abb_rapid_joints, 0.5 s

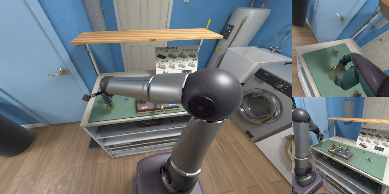R joints -7 13 39 101 -28 35 31, 449 323 115, 0 0 -100, 87 49 0, 41, tips 15 20 124, 24 76 125, 6 76 125, -9 40 59, -21 40 54. Torso joints 553. Base. Head -7 46. Camera 22 145 579, 69 -9 -72, -13 -99 0
MoveAbsJ [-6.6,12.8,38.9,101.3,-27.9,34.5,31.0], vmax, fine, tool0;
g_MoveTo 41.1;
Set_thumb [15.4,20.2,124.0];
Set_index [24.0,76.3,125.1];
Set_middle [5.8,76.3,125.1];
Set_ring [-9.5,40.0,58.9];
Set_little [-21.2,40.3,53.9];
Set_torso [552.6];
Set_base [0.0,0.0,0.0];
Set_head [-7.5,45.8];

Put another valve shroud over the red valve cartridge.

MoveAbsJ [12.5,-0.4,36.5,101.4,1.7,41.8,-2.1], vmax, fine, tool0;
g_MoveTo 26.8;
Set_thumb [16.3,41.7,118.7];
Set_index [22.6,64.6,123.6];
Set_middle [6.2,64.7,122.1];
Set_ring [-10.4,41.5,56.4];
Set_little [-21.5,42.1,50.3];
Set_base [0.0,-0.1,0.0];
